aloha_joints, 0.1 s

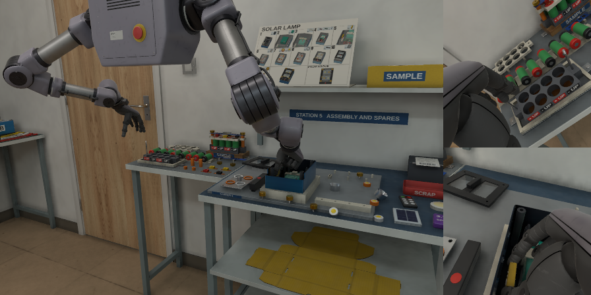R joints -42 34 119 31 -33 30, 275 -327 81, 2 41 -91, 99 -15 -4, 13, tips 14 27 124, 22 64 125, 5 45 63, -12 43 56, -28 40 51. L joints -53 51 136 0 -46 51, 274 360 179, 0 0 -100, -100 0 0, 96, tips 15 12 123, 26 -105 124, 5 -106 125, -16 -106 122, -40 -102 103. Torso joints 569. Base. Camera -826 -715 451, 85 48 -23, 48 -87 -3
[-0.917, 0.897, 2.369, 0.007, -0.804, 0.891, 1.00, 0.015, 0.012, 0.123, 0.026, -0.105, 0.124, 0.005, -0.106, 0.125, -0.016, -0.106, 0.122, -0.040, -0.102, 0.103, -0.735, 0.587, 2.079, 0.548, -0.571, 0.516, 0.13, 0.014, 0.027, 0.124, 0.022, 0.064, 0.125, 0.005, 0.045, 0.063, -0.012, 0.043, 0.056, -0.028, 0.040, 0.051, 0.569, 0.000, 0.000, 0.000]

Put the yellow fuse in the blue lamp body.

[-0.916, 0.895, 2.369, 0.010, -0.804, 0.888, 1.00, 0.015, 0.012, 0.123, 0.026, -0.105, 0.124, 0.005, -0.106, 0.125, -0.016, -0.106, 0.122, -0.040, -0.102, 0.103, -0.723, 0.569, 2.059, 0.563, -0.572, 0.484, 0.00, 0.019, 0.048, 0.118, 0.020, 0.044, 0.117, 0.005, 0.045, 0.063, -0.012, 0.042, 0.056, -0.027, 0.039, 0.051, 0.569, 0.000, 0.000, 0.000]
